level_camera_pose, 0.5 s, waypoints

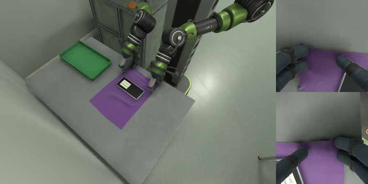R -46 598 484, -12 99 -13, 69 17 70, 39, tips 0 -29 145, 12 27 147, -12 28 146. L 82 598 373, -9 98 -15, -54 -17 -83, 39, tips 0 29 145, 12 -27 146, -12 -27 146. Base. Camera 619, 0 87 49, 100 0 0
R488649371488599487569517570039t500500500i500500500m500500500 L520650343491598485446483417039t500500500i500500500m500500500 B500500500

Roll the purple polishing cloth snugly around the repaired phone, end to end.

R488649370497600496570505571043t500501500i500506501m500501500 L520649343498600496446495416044i500496501m500494501
